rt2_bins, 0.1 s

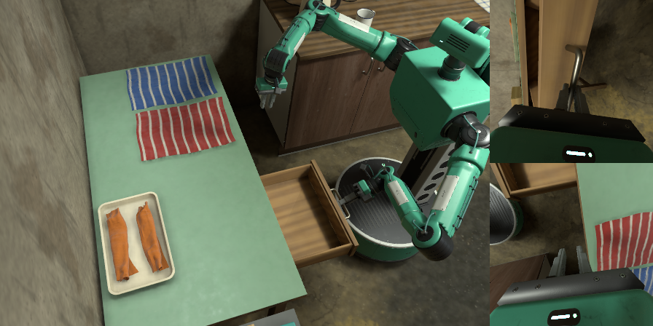R 687 -193 994, 14 2 -99, 99 -2 14, 23. L 466 176 721, 86 1 -50, -50 -1 -86, 12. Base. Camera 1137 869 2139, -20 -57 -80, -95 30 2

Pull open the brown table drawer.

0 128 128 128 128 128 128 202 128 128 128 128 128 128 242 128 128 128
